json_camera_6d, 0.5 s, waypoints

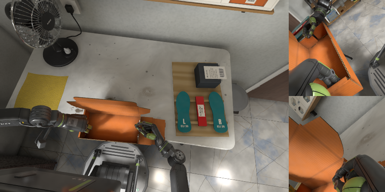R -37 164 745, -99 -8 12, 13 -92 37, 0, tips 18 61 117, 20 67 124, 6 45 63, -10 43 56, -22 42 51. L -296 166 768, -2 35 94, -100 -9 1, 6, tips 17 -32 125, 23 -53 123, 6 -53 123, -11 -43 53, -23 -42 50. Base. Camera 809, 1 -35 -94
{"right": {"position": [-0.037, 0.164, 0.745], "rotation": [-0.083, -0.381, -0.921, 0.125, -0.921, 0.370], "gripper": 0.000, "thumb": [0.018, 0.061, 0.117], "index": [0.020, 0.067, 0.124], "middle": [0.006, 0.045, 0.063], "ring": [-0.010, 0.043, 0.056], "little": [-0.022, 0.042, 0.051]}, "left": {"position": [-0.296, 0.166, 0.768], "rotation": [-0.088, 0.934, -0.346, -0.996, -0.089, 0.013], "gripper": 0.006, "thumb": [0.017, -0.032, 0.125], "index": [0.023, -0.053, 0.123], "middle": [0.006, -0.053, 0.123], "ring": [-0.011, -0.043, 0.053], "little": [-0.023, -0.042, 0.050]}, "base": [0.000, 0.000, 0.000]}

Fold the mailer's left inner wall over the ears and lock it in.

{"right": {"position": [-0.037, 0.170, 0.754], "rotation": [-0.077, -0.418, -0.905, 0.127, -0.905, 0.407], "gripper": 0.000, "thumb": [0.017, 0.062, 0.116], "index": [0.017, 0.059, 0.122], "middle": [0.006, 0.044, 0.063], "ring": [-0.010, 0.043, 0.056], "little": [-0.021, 0.041, 0.051]}, "left": {"position": [-0.299, 0.176, 0.788], "rotation": [-0.080, 0.925, -0.370, -0.997, -0.083, 0.008], "gripper": 0.000, "thumb": [0.016, -0.049, 0.120], "index": [0.022, -0.052, 0.123], "middle": [0.006, -0.052, 0.122], "ring": [-0.010, -0.043, 0.056], "little": [-0.022, -0.042, 0.051]}, "base": [0.000, 0.000, 0.000]}
